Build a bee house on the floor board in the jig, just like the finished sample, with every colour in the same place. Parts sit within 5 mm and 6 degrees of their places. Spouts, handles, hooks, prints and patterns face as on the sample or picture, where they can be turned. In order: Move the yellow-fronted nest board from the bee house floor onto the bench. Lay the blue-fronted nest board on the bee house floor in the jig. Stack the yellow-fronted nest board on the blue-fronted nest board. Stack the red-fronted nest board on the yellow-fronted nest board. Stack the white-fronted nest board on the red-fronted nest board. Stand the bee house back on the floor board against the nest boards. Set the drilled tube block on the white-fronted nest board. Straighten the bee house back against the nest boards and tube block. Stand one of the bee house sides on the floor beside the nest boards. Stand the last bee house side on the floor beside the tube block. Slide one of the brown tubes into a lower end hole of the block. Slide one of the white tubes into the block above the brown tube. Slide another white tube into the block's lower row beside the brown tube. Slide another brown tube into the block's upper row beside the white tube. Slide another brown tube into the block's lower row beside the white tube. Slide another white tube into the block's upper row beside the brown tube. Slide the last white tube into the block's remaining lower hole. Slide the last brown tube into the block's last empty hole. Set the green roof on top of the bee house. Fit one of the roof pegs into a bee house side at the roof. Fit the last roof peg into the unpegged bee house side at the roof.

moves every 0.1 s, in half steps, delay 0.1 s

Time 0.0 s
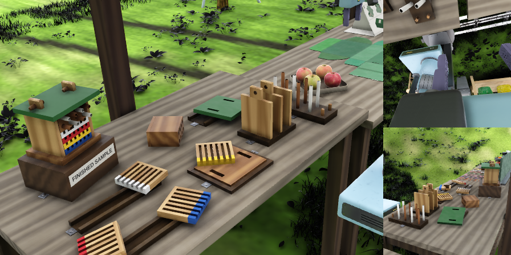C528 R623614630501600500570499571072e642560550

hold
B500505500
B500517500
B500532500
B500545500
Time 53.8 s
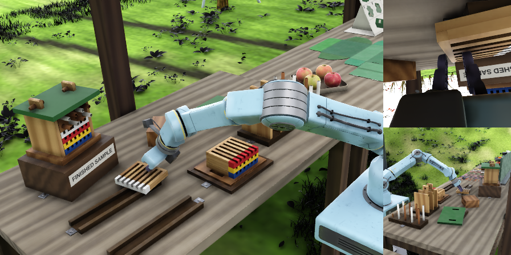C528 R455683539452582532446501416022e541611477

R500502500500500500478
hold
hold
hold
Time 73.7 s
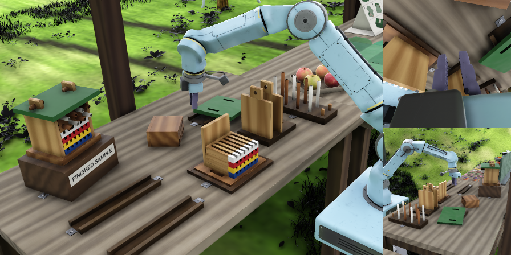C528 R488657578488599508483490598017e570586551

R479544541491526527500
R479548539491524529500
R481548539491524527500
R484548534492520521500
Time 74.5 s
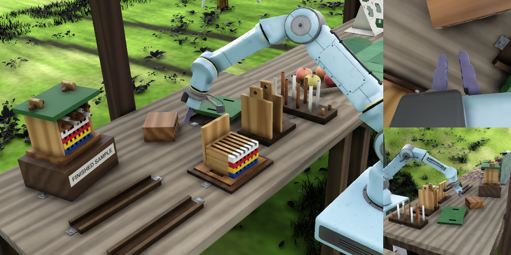C528 R481675591460592505513500599017e571593563

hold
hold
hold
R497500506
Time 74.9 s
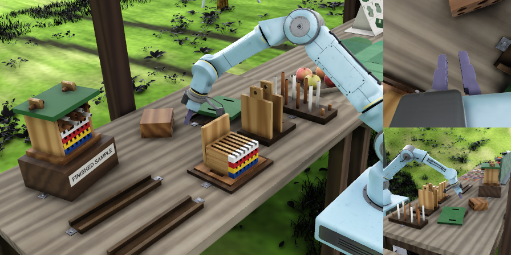C528 R481677591460591505514500599017e571594563

R491500515500498500500
R485500528502496500500
R481502537502494500500
R478502545502494498500
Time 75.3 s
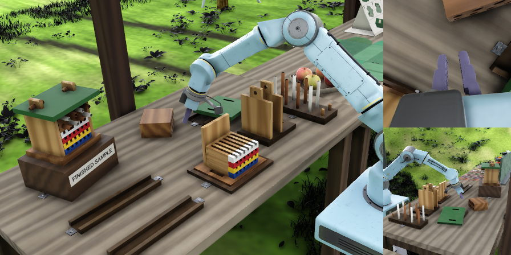C528 R479677594459591505512500599017e570596565

R475502551500494498500
R476500547500494500500
R478500543502494500500
R484500532
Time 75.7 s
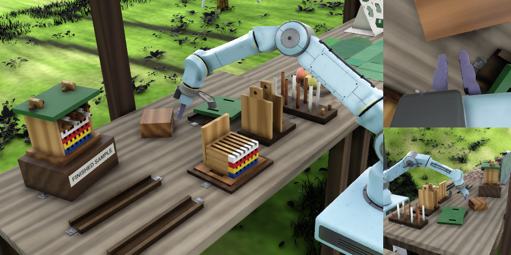C528 R474677606460592504507499600017e565608571

R489500518
R494500509
hold
hold
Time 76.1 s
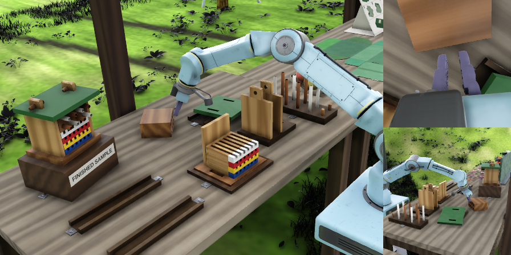C528 R472677609460592504506498600017e563610571

R500506500500498500500
R500512500
R502520500
R502526500
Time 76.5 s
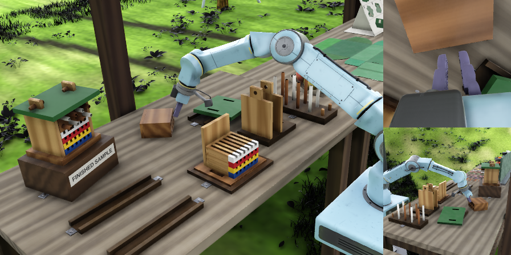C528 R472679609460592504505498600017e563611572

R498526500
R494520499
R490510500
R490504500
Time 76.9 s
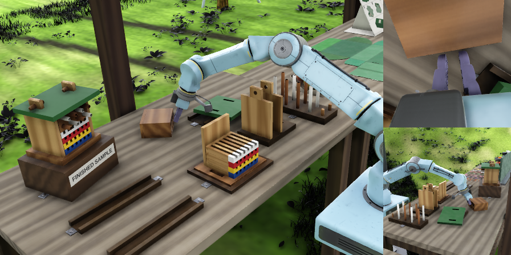C528 R471684609460592504505498600017e562613572

R490502500
R490498500
R492500501
hold
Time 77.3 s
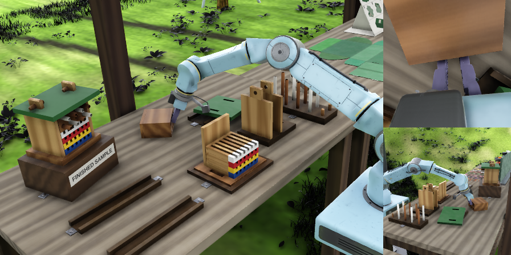C528 R469684609460592504505498600017e560615572

R498500502
R498500500500500502483
hold
hold
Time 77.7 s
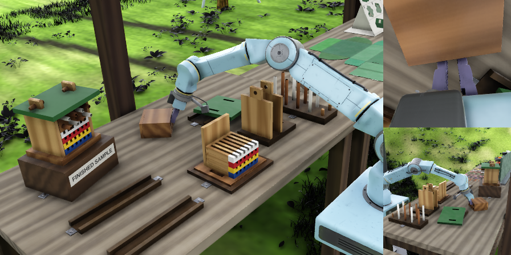C528 R469684609460591504505498600014e560616572

hold
hold
hold
R500496500
R500494500
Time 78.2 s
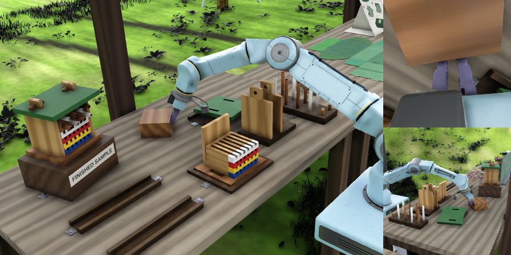C528 R469684609459591504505498600014e560616572

R500486500
R500478500500500500500
R503468496
R507458493500502502500
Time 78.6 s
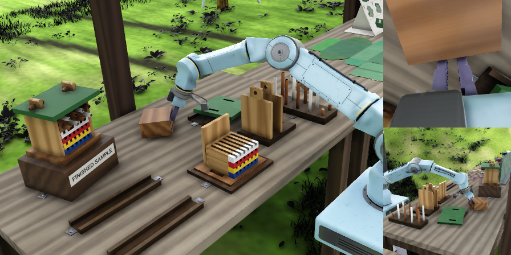C528 R469681609460592503505499600014e560615572

R516452480500506502500
R524450466500508502500
R530450454502510500500
R535450451500514500500
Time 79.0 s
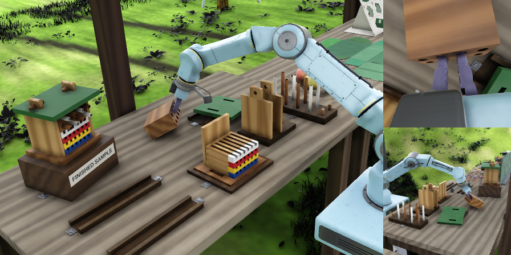C528 R472671604460591505510499599014e564606568

R534450445500514500500
R532452443500514500500
R530454440500514500500
R532456441500516500500
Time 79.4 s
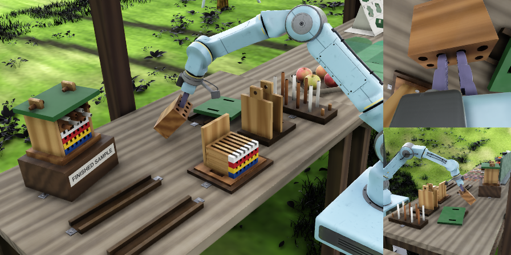C528 R480660592461591510521498598014e571590558

R532458441500516500500
R532458441500514502500
R533460439500514500500
R532460441500514500500
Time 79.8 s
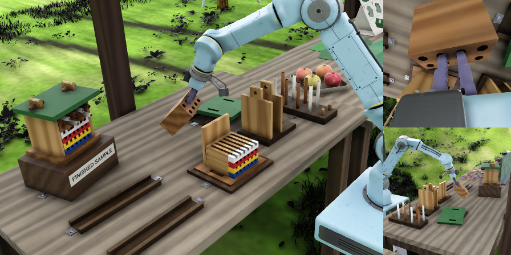C528 R487650577462591515534499594014e579576543

R533462439500516500500
R537464439500516500500
R535466437500514500500
R537466437500514500500
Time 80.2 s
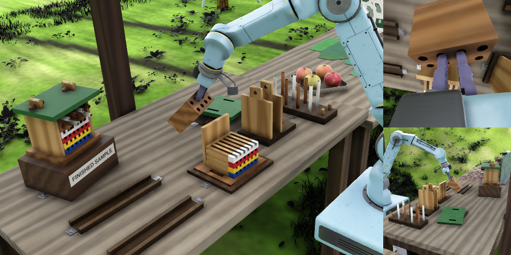C528 R494643565464591519544499590014e585570533

R539468438500514500500
R539470438500512500500
R541474438500512500500
R543480438500512500500
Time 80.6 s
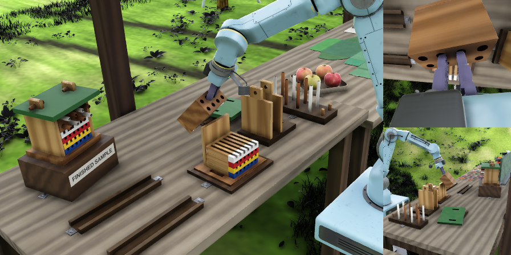C528 R502637551466591522553499585014e594564523

R545484437502512502500
R548488435500512500500
R552494436498510498500
R551504442500510498500
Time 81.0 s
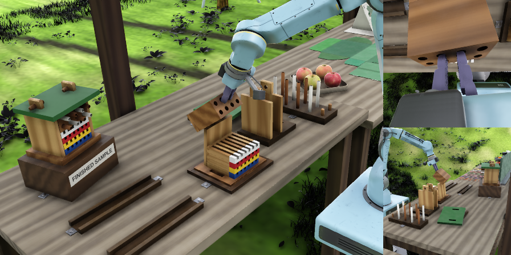C528 R512634537467591526561500579014e604560514

R552516446500510500500
R553528450500508500500
R549540462498508498500
R544550469500508500500
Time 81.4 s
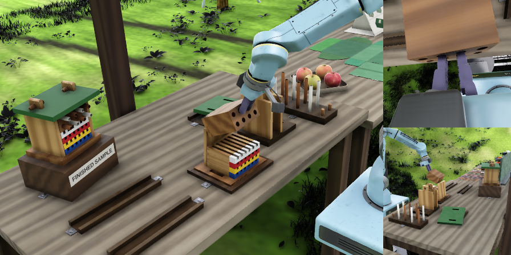C528 R524638526469591528566499575014e613558508

R538558480500506500500
R530560491500504500500
R513566506498504498500
R495558517
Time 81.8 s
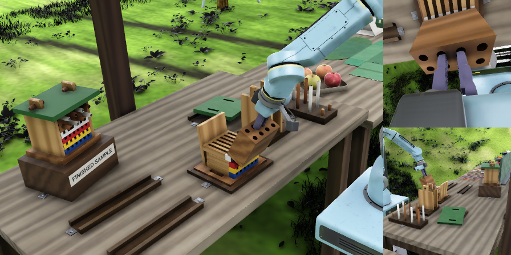C528 R532648521470590530569499572014e616558507

R478556533
R464556545
R491504507 B500500500
R493504505
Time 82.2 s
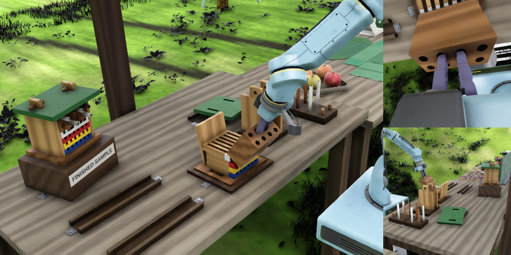C528 R533649520472591529570499572014e614558507

R495508505
hold
hold
R495506507
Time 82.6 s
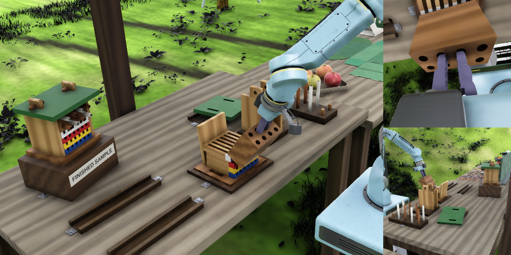C528 R533649519471591530570499572014e616558507

R495506505500500500500
R495504505
R497502504
R497500504
hold
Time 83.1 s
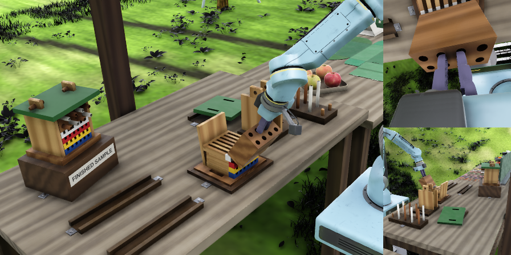C528 R533649519471591530570499572014e616558506

R497500504498500500500
R495498505496500497500
R490494509493500493500
R488492512490500490500
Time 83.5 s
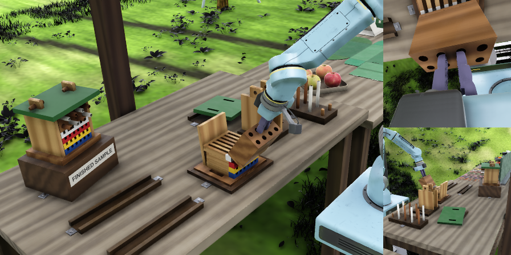C528 R533649520472592528570499572014e616558507

R485490514488500488500
R484492513486500487500
R484492513486500487500
R483492515486500487500
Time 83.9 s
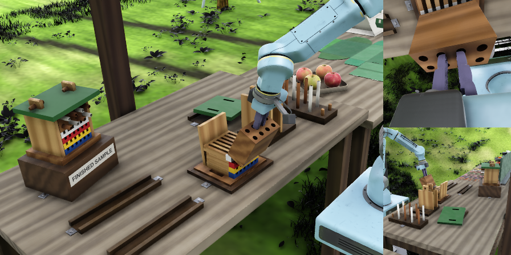C528 R531647522481596519570499572014e612558509

R483494515486500487500
R483494515486500487500
R484494513486500487500
R483496515486500487500
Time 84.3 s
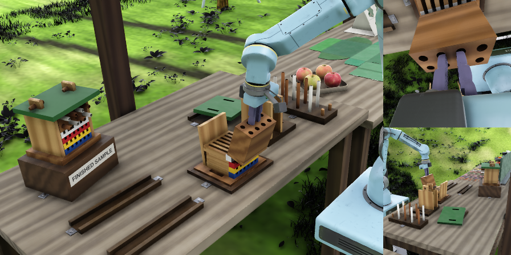C528 R528645524492599509570499572014e606559512

R484496513486500487500
R484496513488500488500
R488498512491500490500
R492500509493500493500
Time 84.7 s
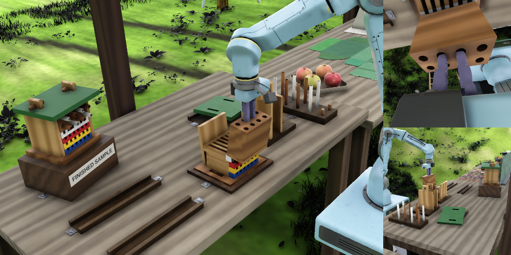C528 R525644527502600499570499572014e599561516

hold
hold
hold
hold
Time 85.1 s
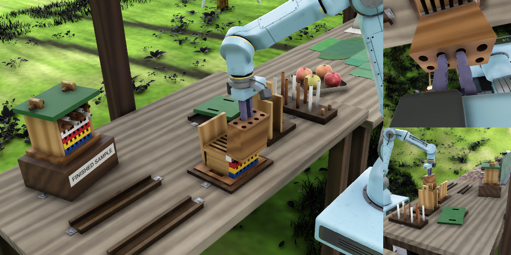C528 R524644528505600496570499572014e597562518

R498504502500500500500
R498504502496500497500
R498504502491500492500
R500504500484500485500
R500504500481500481500
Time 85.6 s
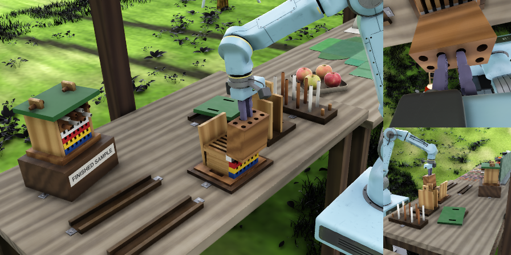C528 R524643528508599493570499572014e595563519

R498502502479500478500
R498502502477498478500
R498502500477500478500
R500502500477500478500
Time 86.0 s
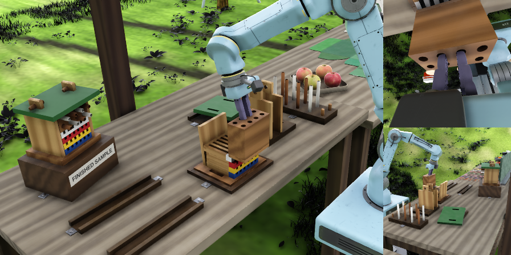C528 R524643528523595479569499572014e588566524

R500500500479500480500
R498500502479500480500
R498500502477500478500
R498500502477500478500
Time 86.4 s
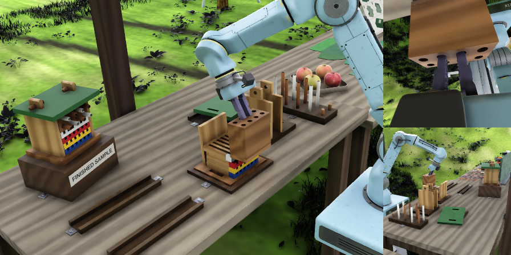C528 R524643528539584463569500572014e578573532

R500498500479500480500
R500496500481500482500
R500498500486500485500
R498498502491500490500
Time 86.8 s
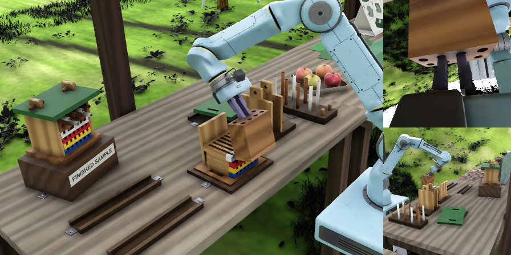C528 R524643529549573452570500572014e573577536

hold
hold
hold
hold
hold
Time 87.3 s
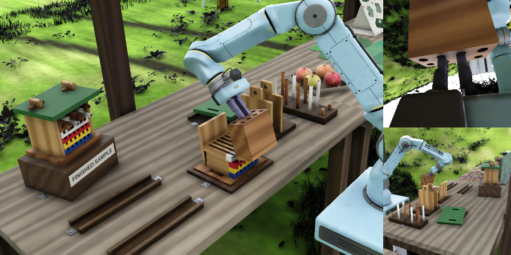C528 R523643529552569450570500572014e572578538

R500496500502500500500
R500492502504500503500
R499486504509502508500
R497484508514502513500
R495484507517502517500
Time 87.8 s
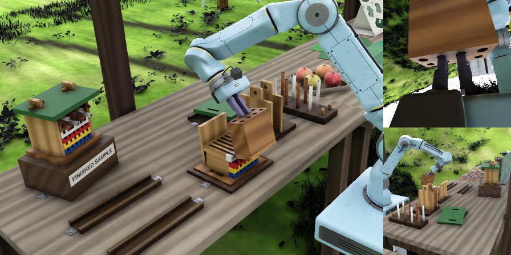C528 R523642529549572452570500571014e573577537

R493488507517502517500
R495492507517502517500
R493494507519500519500
R493496507519500519500
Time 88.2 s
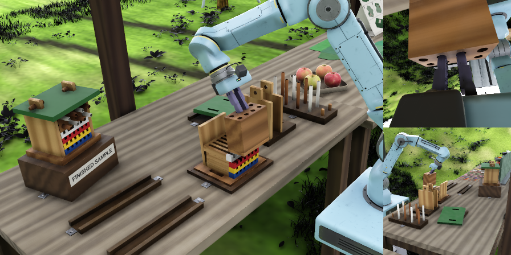C528 R522639531538584462571500571014e579572532

R491496507519500519500
R492498509519500519500
R492500509519500519500
R492502509519500519500
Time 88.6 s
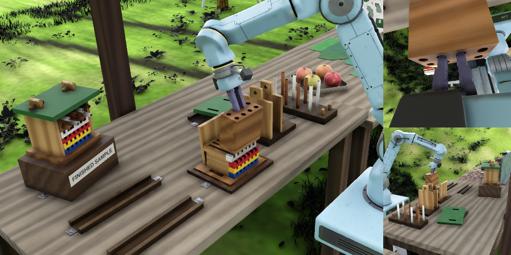C528 R520639533525594475571500571014e584568527

R492504509521500520500
R493502507521500520500
R493504507519500519500
R493508507519500519500
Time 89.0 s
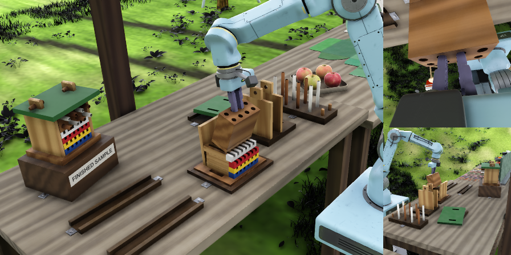C528 R518640534510599490571500571014e590565523

R495510505519502519500
R500508502519502518500
R504508499516500515500
R510508491512500512500
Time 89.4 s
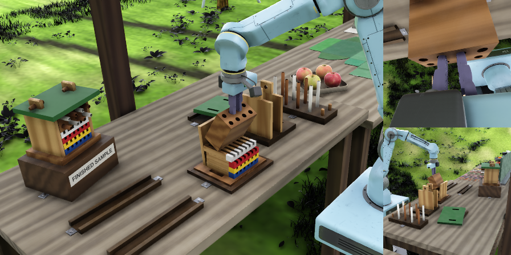C528 R517642536494600506571500570014e596562518

R513508486509500510500
R515512484507500507500
R517514485505500505500
R517516485505500505500
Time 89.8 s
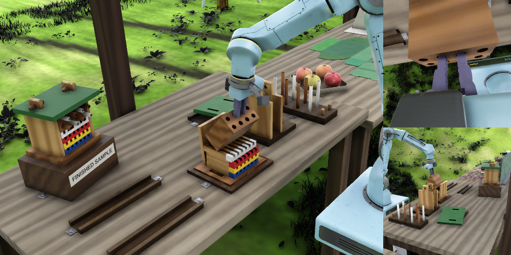C528 R520644533487598512571500571014e600561515

R516516487504500503500
R516518487504500503500
R514518488504500503500
R514520490503500505500
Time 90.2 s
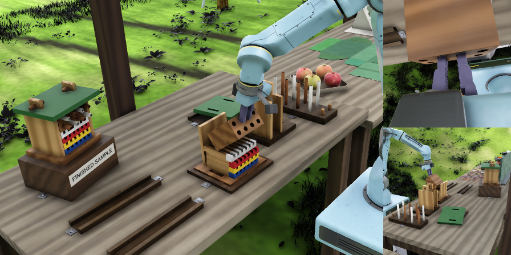C528 R523646529484597516571500571014e604560513

R512522490505500505500
R509524493509500508500
R503524496510500512500
R497524504512500514500
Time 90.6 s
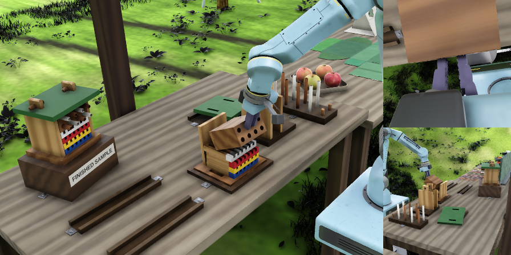C528 R526650527479595521571500571014e607559511

R495524507516500515500
R493522507516500515500
R491520507514500515500
R493514507510500512500
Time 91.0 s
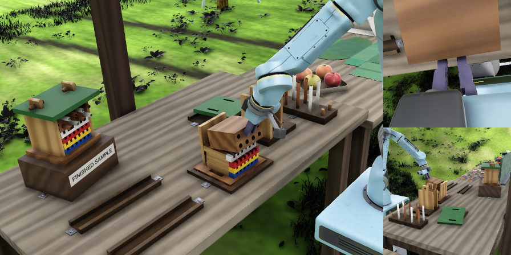C528 R525656528468590531570500571014e606559510

R495508503505500507500
hold
hold
hold
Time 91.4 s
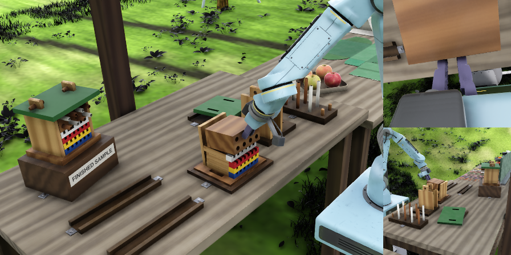C528 R523658529463586536570500571014e604560510

R500502502
R497502504502500502500
R495504505
R495506505501500504500
